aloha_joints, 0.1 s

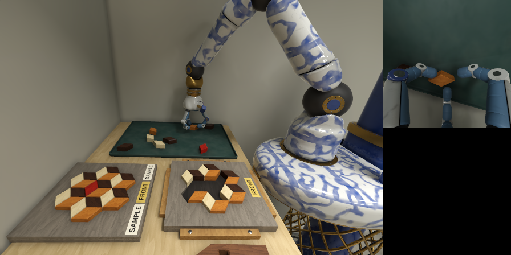R joints 20 33 -19 109 15 41 -40, 422 -251 20, -1 0 -100, 99 -12 -1, 43, tips 0 -29 133, 26 14 133, -25 15 133. Torso joints 510. Base. Camera 462 467 338, -5 -91 -41, -100 3 5
[0.343, 0.574, -0.326, 1.903, 0.258, 0.710, -0.699, 0.30, 0.000, -0.029, 0.133, 0.026, 0.014, 0.133, -0.025, 0.015, 0.133, 0.510, 0.000, 0.000, 0.000]

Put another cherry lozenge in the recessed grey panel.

[0.347, 0.584, -0.321, 1.905, 0.263, 0.695, -0.702, 0.30, 0.000, -0.030, 0.133, 0.025, 0.015, 0.132, -0.025, 0.015, 0.133, 0.511, 0.000, 0.000, 0.000]
